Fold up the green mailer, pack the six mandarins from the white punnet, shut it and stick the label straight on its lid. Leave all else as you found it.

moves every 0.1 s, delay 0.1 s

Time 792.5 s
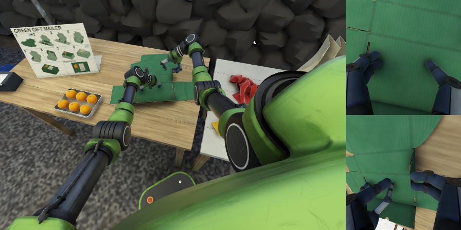C560 R491668428470595498595530505035t500468630i512520627m488520627e533619344 L462680405488591540598505518099t500559645i512442646m488444647e448614295 E471560

R470526498502500489500i500508503m500506504 Lm500498500
R474527499503500487500i500507501m500506503 Lm500498500
R480527500504501489500m500506502 Lt500499501
R486525501504502492500m500505501 Lt500499501m500498500
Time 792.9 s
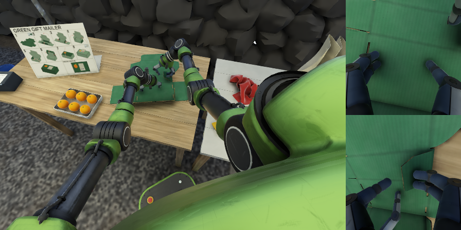C560 R482677427481598499598519506042t500468630i512528631m488526631e527617344 L462680405488591540598505518099t500558645i512442646m488443647e448615294 E471560

R493517501i500501500m500504501 Lt500499502
R497509500m500503500 Lm500498500
R499506500501500500500
Lt500500501m500500499
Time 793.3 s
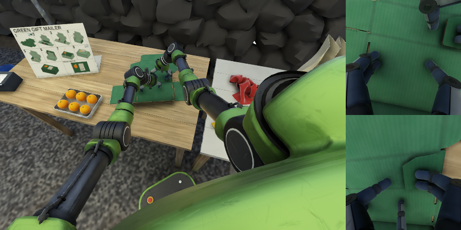C560 R479682428488599503599512504045t500468630i512530630m488531629e523617344 L462680405488591540598504518099t500558646i512442646m488441647e448615295 E471560

Rm500502503 Lm500501500
R499502500i500500501
R498487500499499501500
R497470500498498501500
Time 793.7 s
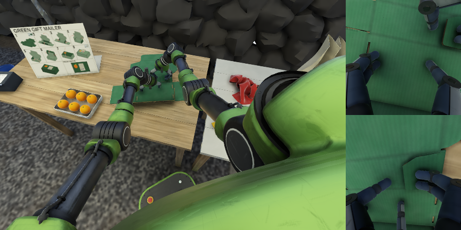C560 R479682428489599504599511504045t500468630i512531630m488531629e523617344 L462680405489591540598504518099t500559646i512442646m488442646e448615295 E471560

R497455501498497501500m500501502
R499450500498497501500 Lt500501500
R503452499498499501500m500498499
R510460497498501501500
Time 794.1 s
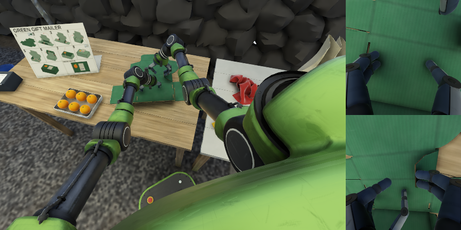C560 R478667427488599501599512507047t500468630i512531631m488533633e523616344 L462680405489591540598504518100t500559646i512442646m488442647e448615294 E471560

R527477492498504502500m500498498
R544495487497507503500
R555507484498509504500 Lm500499500
R558512484498509503500
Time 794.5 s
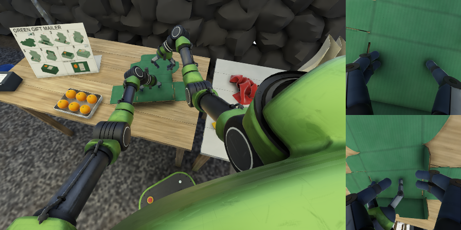C560 R486659425485599500599515503045t500468630i512531631m488531631e528620342 L462680405489591540598504518100t500559646i512442646m488442647e448615294 E471560

R558514483499509503500
R557516483499510502500
R555520482500510502500
R553523481501509501500
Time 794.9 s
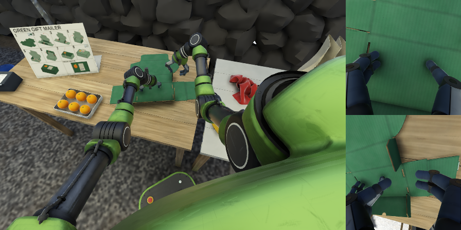C560 R506663418481598501598519491045t500468630i512531631m488531631e538631332 L462680405489591540598504518100t500559646i512442646m488442647e448615294 E471560

R552526480501509501500
R551527480500510500500 Lt500501500
R551527480500510500500
R548526481500509500500
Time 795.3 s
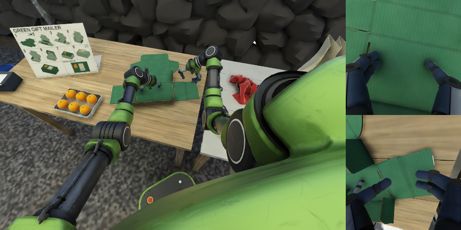C560 R525672411480598504596521480045t500468630i512531631m488531631e546639322 L462680405489591540598504518100t500559646i512442646m488442647e447615294 E471560

R533518486500506500500
hold
hold
hold
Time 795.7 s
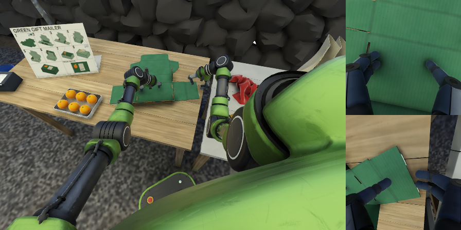C560 R538679406480598506594521472045t500468630i512531631m488531631e550643315 L462680405488591540598505518100t500559645i512442646m488442646e447615295 E471560

R500507500
R500513500500500500500 Lt500501501
R498516500
R496515500
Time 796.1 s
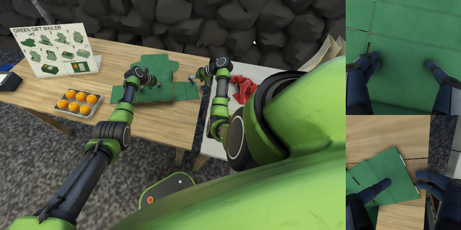C560 R538681406480598506594521472045t500468630i512531631m488531631e550644314 L462680405488591540598505518100t500559645i512442646m488442646e448615295 E471560

R493511499500500501500
R491507499501500502500 Lt500502501
R488505499
R487504499499500504500
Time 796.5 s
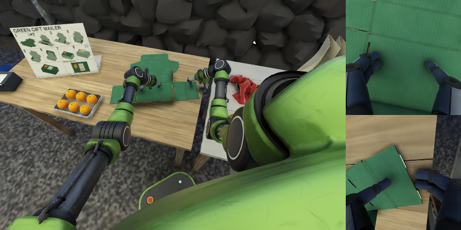C560 R537684406479598506593522472045t500468630i512530630m488530630e549644314 L462680405488591540598505518100t500559645i512442646m488442647e447615295 E471560

R489501500493499508500
R492498500486498513500
R494498500478494513500m500494501 Lm500501500
R494497500474489509500m500492501
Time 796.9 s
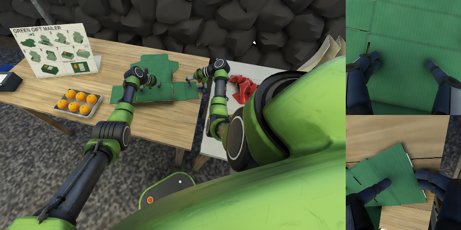C560 R533683406472596500592526471048t500468630i512530630m488537631e550642317 L462680405489591540598504518099t500558646i512442646m488441647e447615295 E471560

R492496498476482504500i500500501m500490500
R489493496482477499500m500489499
R486487494495477495500m500487498 Lt500503500
R483482493507480493500i500497501m500486496
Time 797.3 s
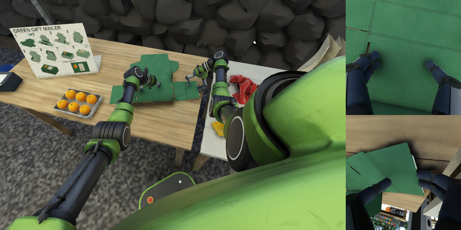C560 R532682405470590468595525482050t500468630i512533630m488537633e551628335 L461680405489591540598504518099t500558646i512442646m488442646e447615294 E471560

R480479494517487493500i500494501m500485496 Lt500504500
R477479495522493496500i500492500m500484495
R474480495522498503500i500490500m500484496
R472484495518500508500i500489499m500485496
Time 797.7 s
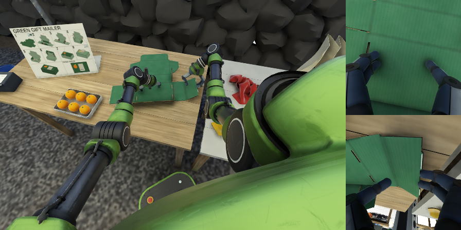C560 R527673404484597482598517503050t500468630i512537632m488534630e545635328 L461680405488591540598504518099t500558646i512442646m488442646e447615295 E471560

R478492497511500508500i500490498m500486498 Lt500504500
Rm500490501
Ri500501500m500496502 Lm500499500
Ri500504500m500499502
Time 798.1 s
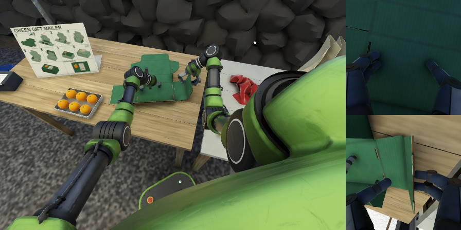C560 R521669403477597494597523506039t500468630i512526630m488522627e545638323 L462680405488591540598505518101t500561645i512442646m488443646e448615295 E471560

Rm500502502
Rm500503502
R500500500m500504502 Lt500501500
R509497500502500499500m500504501
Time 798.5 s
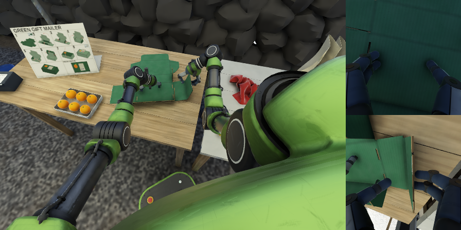C560 R521669403476597494597524506042t500468630i512530631m488525630e545638323 L462680405489591540598504518101t500560645i512442646m488442646e447615294 E471560

R520495501504501498500m500504500 Lt500501501
R530505501504501501500m500503500
R534518502502501506500m500503500
R528531502500500509500
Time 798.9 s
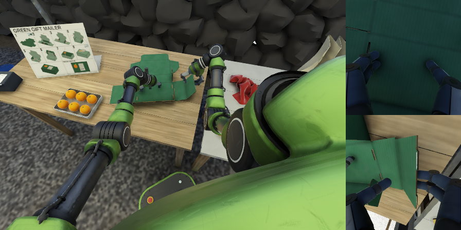C560 R529670403476597498597524507045t500468630i512530631m488530631e549639322 L462680405489591540598504518100t500559646i512442646m488442646e448615294 E471560

R517535502499500510500m500501499
R500529501499500508500
R486518499500500506500
R478503499500500502500
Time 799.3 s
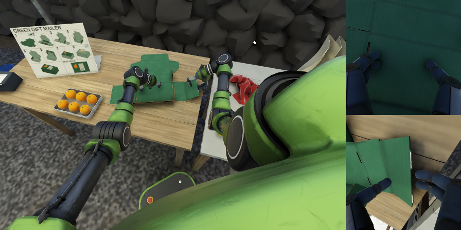C560 R534680403466594497594534506045t500468630i512530631m488531631e552639322 L462680405489591540598504518100t500559646i512442646m488442646e447615294 E471560

R476491498501501498500
R477480500501502494500 Lt500502500
R477474500502503491500
R475470500502503488500
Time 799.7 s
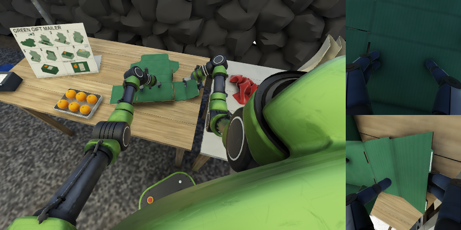C560 R526678403467594499594533506046t500468630i512531631m488531630e549640320 L462680405489591540598504518100t500559646i512442646m488442646e447615294 E471560

R472469500502503486500m500499500 Lm500501500
R469470500502502487500
R467472500502502490500
R464477499502501492500 Lm500501501
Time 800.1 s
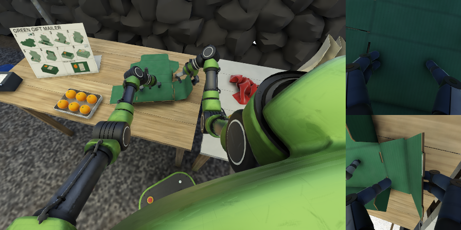C560 R517667403482598502598518503046t500468630i512531631m488532630e542641320 L462680405489591540598504518100t500559645i512442646m488442646e447615294 E471560

R462481498501500494500m500498500
R461486497500499496500i500499500
R462490497500498498500
R471495498m500497500
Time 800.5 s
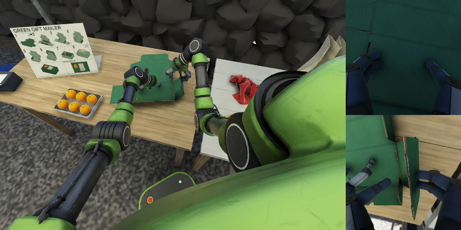C560 R504659402490599504600509503046t500468630i512531631m488532630e536639322 L462680405488591540598505518100t500559645i512442646m488442647e447615295 E471560

R483499499
R493501500500500500500m500497501
hold
R501501500
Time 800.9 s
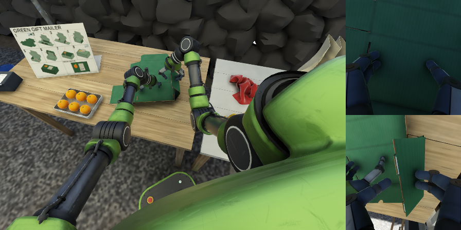C560 R496658402492600504600508504045t500468630i512530631m488530630e532638323 L462680405488591540598505518100t500559645i512442646m488442647e448615295 E471560

R504499500
R512493501m500500501
R521484502501502502500
R526472502504505504500 Lm500501500
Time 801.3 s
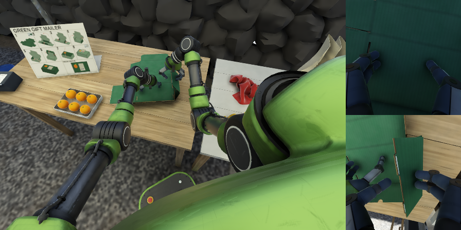C560 R498657402492600504600508504045t500468630i512530631m488529631e533638323 L462680405488591540598505518100t500559645i512442646m488442647e448615295 E471560

R526464501507508506500m500500499
R518471501506507505500
hold
hold
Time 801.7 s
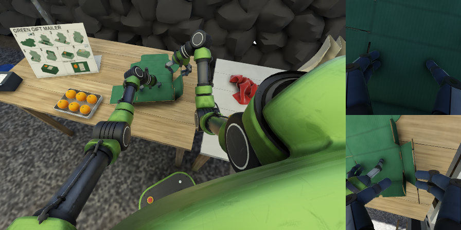C560 R506645402486598512599515497045t500468630i512530631m488530631e537639323 L462680405488591540598505518100t500559645i512442646m488442647e447615295 E471560

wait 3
Lt500501501
R501501501
hold
Lm500500499
hold
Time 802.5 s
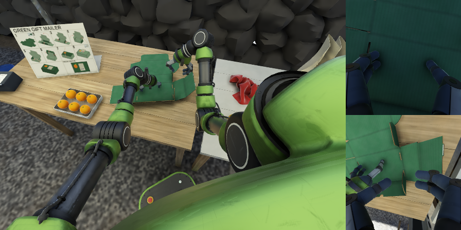C560 R507645402486598512599515496045t500468630i512530631m488530631e538639323 L462680405489591540598504518100t500559646i512442646m488442646e448615294 E471560

hold
hold
R493503495509493498500t500493508i500508508m500508508 L500504497497498506500t500493500i500509500m500509500
R486507489519485495500t500486516i500511515m500511515 L500491498497497506500t500489500i500513500m500514500
R481509484525479493500t500479514i500518513m500518513 L499480493497497506500t500488500i500513500m500514498
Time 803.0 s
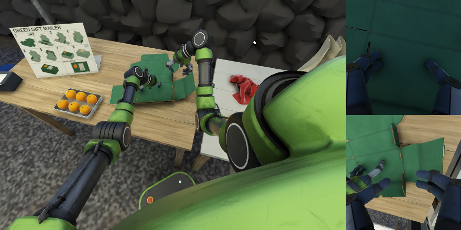C560 R505646401487597520599512505058t500462637i512537638m488537638e537641318 L462680404487592538598506520091t500556645i512448646m488449646e448615293 E471560

R480507481526477491500t500479508i500520508m500520508 L495470485498498504500t500488499i500513494m500514492
R481505480526476490500i500516503m500516503 L492468467498500503500t500488492i500513488m500515485
R483506480525476490500 L488471452497503502500t500488488i500513485m500511487
R483507481524475490500 L487475443497504502500t500488485i500504493m500503493
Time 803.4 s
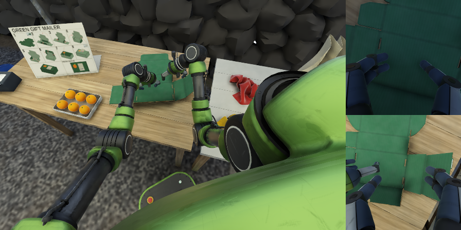C560 R498649395488588547593494535098t500442645i512557646m488557647e535648305 L460670394483592535598510520056t500540639i512466636m488468633e448625285 E471560

R482507482523475489500i500501500 L486477442498504502500t500496493i500503494m500502497
R481506481522475488500 L486478442499505502500t500496495i500502498m500501499
R480505479521475488500 L485480441499506501500t500496500i500504498m500504498
R480504475521474488500 L484488440500506502500t500486495i500509497m500510497
